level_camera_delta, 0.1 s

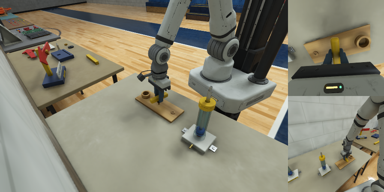R 41 466 578, -1 100 0, -52 0 86, 23. Base. Camera 519, -4 61 79, 100 7 0

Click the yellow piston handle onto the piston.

R513458486500517500478
